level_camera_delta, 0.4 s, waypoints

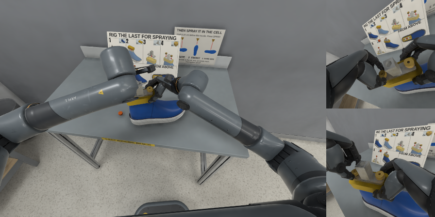R -59 428 422, -69 71 -14, -20 1 98, 52, tips 16 14 124, 27 81 125, 6 82 125, -15 75 121. L -141 390 407, 0 100 1, 41 1 -91, 9, tips 16 -27 123, 25 -62 125, 6 -44 74, -13 -40 66. Base. Head -4 51. Camera 594, 0 78 63, 100 0 0

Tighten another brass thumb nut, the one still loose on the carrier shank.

R499500500500500500485t505540488i498476495m500486497r500500500 L500500500500500500491t504469488i498528486m500500495r500500495 B500500500 E501500
